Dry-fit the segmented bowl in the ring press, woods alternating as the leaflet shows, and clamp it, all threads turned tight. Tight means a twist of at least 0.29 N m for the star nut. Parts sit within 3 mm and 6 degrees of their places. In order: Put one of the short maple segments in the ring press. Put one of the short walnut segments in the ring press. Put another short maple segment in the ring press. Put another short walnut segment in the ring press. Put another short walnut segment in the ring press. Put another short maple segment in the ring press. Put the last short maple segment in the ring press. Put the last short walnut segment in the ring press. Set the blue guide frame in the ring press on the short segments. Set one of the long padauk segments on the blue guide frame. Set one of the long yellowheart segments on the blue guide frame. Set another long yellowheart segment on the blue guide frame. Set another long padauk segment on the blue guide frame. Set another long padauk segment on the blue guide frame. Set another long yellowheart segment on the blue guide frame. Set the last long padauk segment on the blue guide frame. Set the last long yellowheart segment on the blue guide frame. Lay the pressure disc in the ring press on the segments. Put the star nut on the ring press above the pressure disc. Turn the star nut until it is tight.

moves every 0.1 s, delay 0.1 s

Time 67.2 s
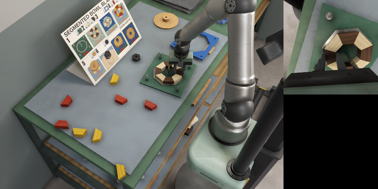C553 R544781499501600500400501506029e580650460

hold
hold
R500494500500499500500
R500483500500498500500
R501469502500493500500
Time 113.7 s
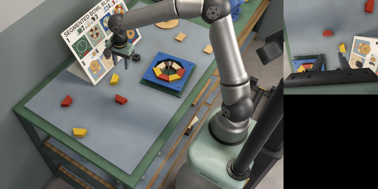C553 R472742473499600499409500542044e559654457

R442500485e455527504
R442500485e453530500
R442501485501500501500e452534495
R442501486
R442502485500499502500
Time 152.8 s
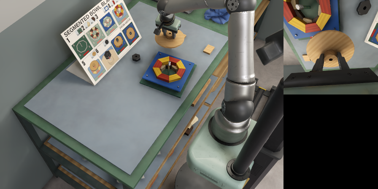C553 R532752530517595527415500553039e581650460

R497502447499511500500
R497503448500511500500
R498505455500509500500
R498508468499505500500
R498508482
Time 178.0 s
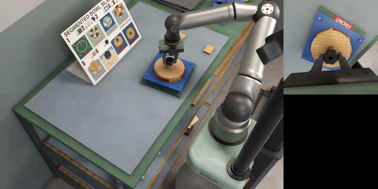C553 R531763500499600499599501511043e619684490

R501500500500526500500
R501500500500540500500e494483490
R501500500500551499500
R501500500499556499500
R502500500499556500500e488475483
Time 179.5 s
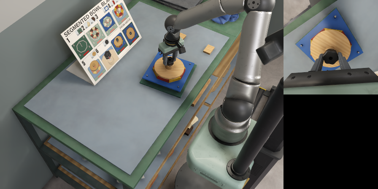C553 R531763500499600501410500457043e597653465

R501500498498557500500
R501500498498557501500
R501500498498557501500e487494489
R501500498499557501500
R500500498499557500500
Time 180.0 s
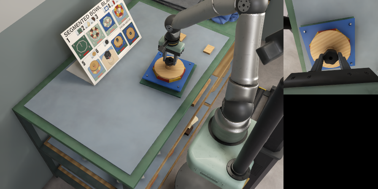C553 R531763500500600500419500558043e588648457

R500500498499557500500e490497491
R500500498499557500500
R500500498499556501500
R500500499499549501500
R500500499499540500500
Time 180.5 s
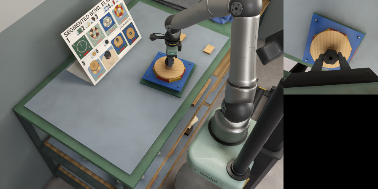C553 R531763500499600500510500600043e581646451

R500500499499524500500
R500500499499509500500
hold
hold
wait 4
R500500499499500501511
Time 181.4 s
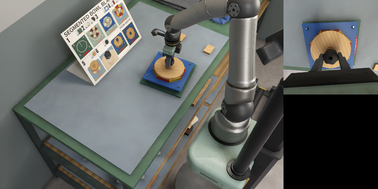C553 R531763500500600500538500592043e579645450

hold
hold
hold
R500500500500496500500e503501504
R500500500500484500500
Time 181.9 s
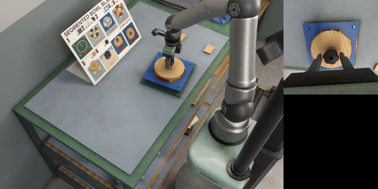C553 R531763500499600500538501593054e579645450

R500500501500470500500
R500500500500456500500
R500500500501448500500e511503508
R500500500501445500500
R500500500500444500500
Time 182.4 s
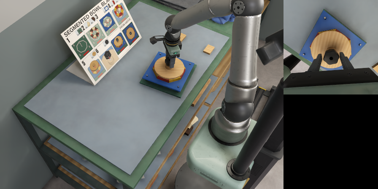C553 R531763500499600500466500594054e583646453

R500500500500443500500e513505511
R501500500500443500500
R501500500500444500500e516507513
R499501500500444500500
R500501501500444501500
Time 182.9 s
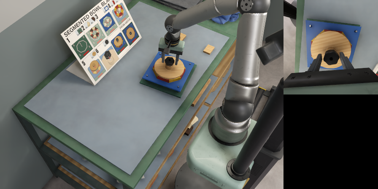C553 R531763500500600499400500503054e592650460

R500500500500444501500e519510515
R500500500501444500500
R500500500501444500500e520515518
R500500499500444500500
R501500500500444500500e521519520
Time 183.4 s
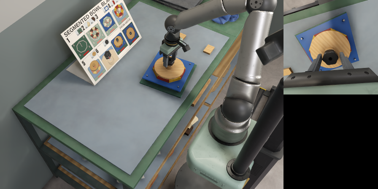C553 R531763500499600500440499420054e600655467

R500500500501444500500
R500501500500444500500e519522520
R500501500500444500500
R500500501500444500500e517525520
R500500499501444500500
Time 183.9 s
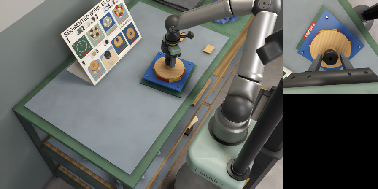C553 R531763500500600499551500414054e613669480

R500501500501444501500
R500500500500444501500e513527517
R500500500500446500500
R500501500501454500500
R500500500501465500500e505517509
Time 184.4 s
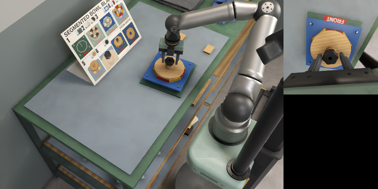C553 R531763500499600499599501490054e618680487

R500500500500482500500
R500500500500495500500
hold
R500500500
R500501500500500500485
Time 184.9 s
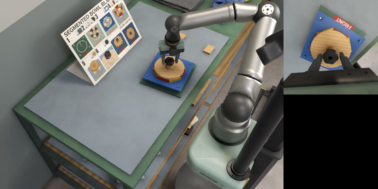C553 R531763500499600500599501514054e619685490

hold
R501500500
hold
R501500500500504500494
R501500500499516500500
R501500500499530500500
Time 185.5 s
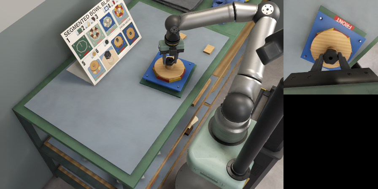C553 R531763500499600500599501512043e619684490

R501500500499543500500e493482490
R501500500499553500500
R501500500499557499500e489475485
R502500500499557499500
R502500500499557500500
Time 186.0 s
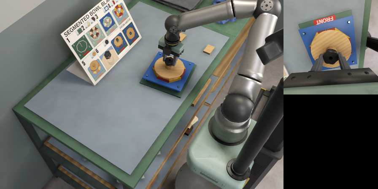C553 R531763500499600500577501436043e615673483

R502500499499557499500e485477482
R502500499498557499500
R502500499498557499500
R502500499498557499500e481480481
R502500498498557500500
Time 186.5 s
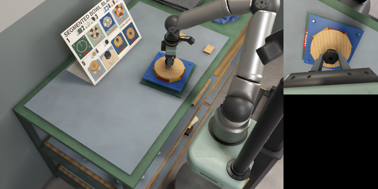C553 R531763500499600501471500404043e604658471

R502500498498557500500e481484483
R502500498498557500500
R502500498498557500500e482488485
R502500498498557500500
R501500498498557500500
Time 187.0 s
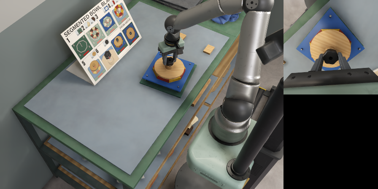C553 R531763500499600501405500469043e595651463

R501500497498558501500e486493488
R501500498498557501500
R500500498498557501500
R500500498499557500500e488496489
R500500498499557500500
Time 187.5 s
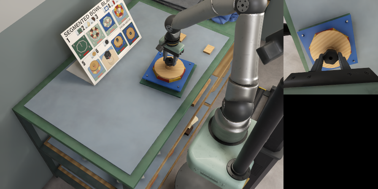C553 R531763500500600500427500569043e586647456

R500500498499557500500
R500500498499555500500
R500500499499546500500e494498496
R500500499499535501500
R500500499499520501500
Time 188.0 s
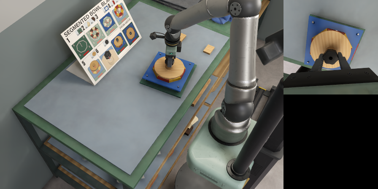C553 R531763500500600500519500598043e580646451

hold
hold
hold
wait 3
R500500499499500500511
hold
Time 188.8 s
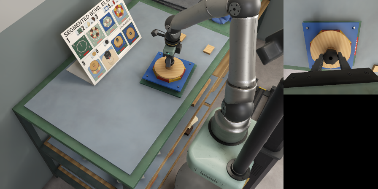C553 R531763500500600500535500594046e580646451

hold
R500500501500491501500
R500500500500476501500
R500500500500462500500
R500500500500451500500e510503509
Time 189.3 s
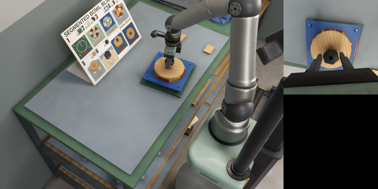C553 R531763500499600500519500598054e580646451

R499500500500446500500
R500500500501444500500
R500500500501444500500e514505510
R501500500500444500500
R500500501500444500500
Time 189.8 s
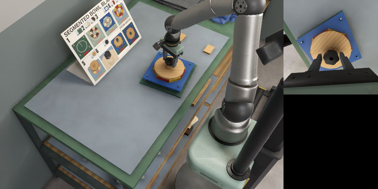C553 R531763499500600500427500569054e586647456

R499500500500443500500e516507513
R500500500500444500500
R501500500500444501500e519510516
R500500499500444500500
R500501500500444500500e520514518
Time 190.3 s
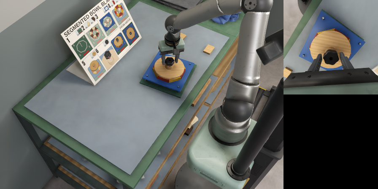C553 R531763500499600500405499469054e595652463

R499501500500444500500
R500500500501444501500e521518519
R500500500501444501500
R501500500500444500500e520522520
R500500500500444500500
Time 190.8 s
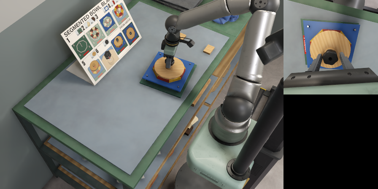C553 R531763500499600500482499402054e606660473

R500501500501444500500e517524519
R500501500501444500500
R500500500500444500500
R500500500500444500500e513526517
R500500500501444500500
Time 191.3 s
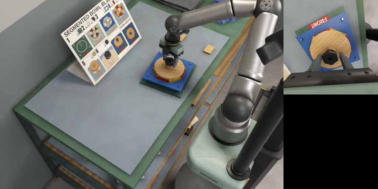C553 R531763500499600499578500437054e615673483

R500500500501450501500e509524514
R499500500500459500500
R500501500500473500500
hold
R501500499500498500500
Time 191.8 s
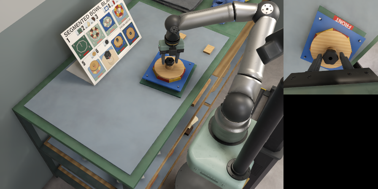C553 R531763500499600500599501517054e619685490

R500500500
R500500500500500500486
hold
hold
R501500500500501500494
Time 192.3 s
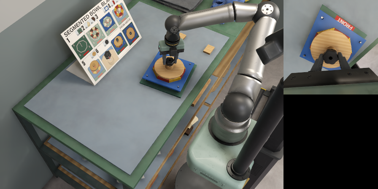C553 R531763500499600500599501517043e619685490

hold
R501500500500509500500
R501500500500522500500
R501500500499535500500e496487492
R501500500499546500500
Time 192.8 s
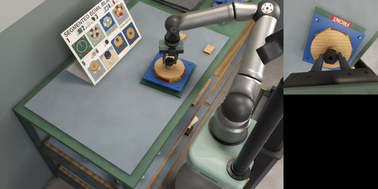C553 R531763500499600500599501487043e618681488

R501500500499553500500e491478487
R501500500499554499500
R502500500499554499500
R502500500499555499500e487477483
R502500500499555499500
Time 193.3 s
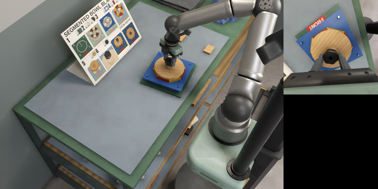C553 R530763500499600500543501410043e612668480

R502500499499555499500
R502500499498554499500e484480483
R503500499498554500500
R502500498498554500500e483483483
R502500498498554499500
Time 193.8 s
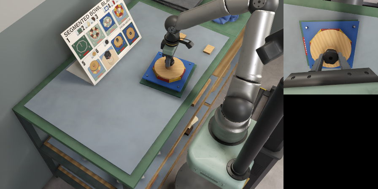C553 R531763500499600501445500416043e602657469

R502500498498554500500e482487484
R502500498498555500500
R502500497498555500500e484490486
R501500497498554500500
R501500497498554501500
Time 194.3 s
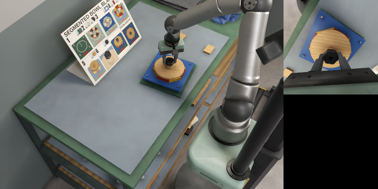C553 R531763500500600501400500502043e592650461

R501500497498555501500e487494488
R501500497498555501500
R500500498499554501500
R500500498499549500500e490496492
R500500498499540500500
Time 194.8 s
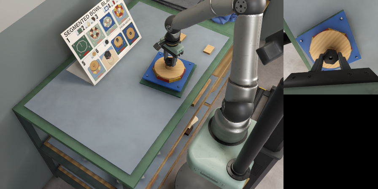C553 R531764500500600500446500584043e585647455

R500500498499534500500
R499500498499532500500
R499500498499531501500
R499500499499529501500
R499500499499526500500
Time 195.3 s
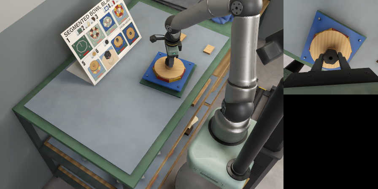C553 R531764500499600500495500600043e582646452

R500500499499523500500e498499499
R500500499499520500500
R500500499500518500500
R500500499500514500500
hold
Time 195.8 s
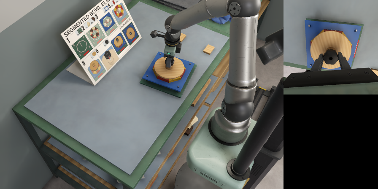C553 R531764500499600500530500596044e580646451

R500500499499504500504
hold
hold
hold
R500500499500502500520
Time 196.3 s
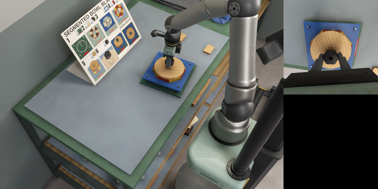C553 R531764500499600500531500595044e579646451

hold
hold
hold
R500498500
R500490500
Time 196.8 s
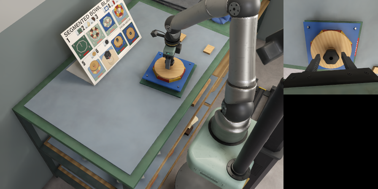C553 R531763500499600500533500595064e579646451

R500480500
R500469500
R500461500
R500458500
R500460500
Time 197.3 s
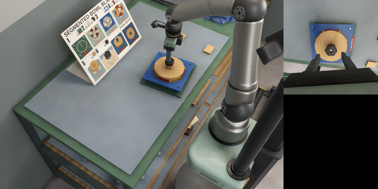C553 R531748500499600500533500594064e581642442

R500469500
R500479500
R500490501
hold
hold
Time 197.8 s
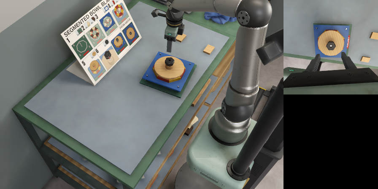C553 R531736500499600500533500594064e582640434

hold
hold
hold
hold
hold
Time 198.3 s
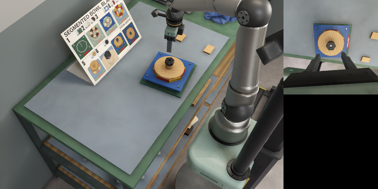C553 R531736500499600500533500594064e582640435

hold
hold
hold
hold
hold
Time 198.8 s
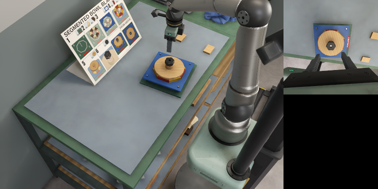C553 R531736500499600500533500594064e582640435

done
